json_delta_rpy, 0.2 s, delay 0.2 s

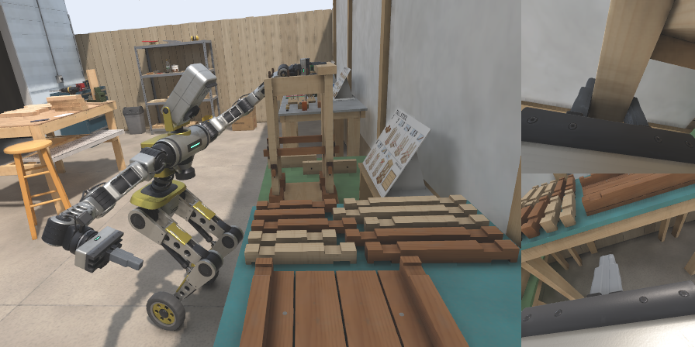R 386 -739 406, 92 12 -37, 13 -99 2, 0. L 583 568 729, 97 26 0, 0 0 -100, 38. Base. Camera 931 -1254 855, -36 87 -35, 93 35 -8

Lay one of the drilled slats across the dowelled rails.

{"left": {"position": {"x": 0.4, "y": 0.7, "z": -0.5}, "rotation": {"roll": -0.4, "pitch": 0.1, "yaw": 0.0}, "grip": 0.47}}
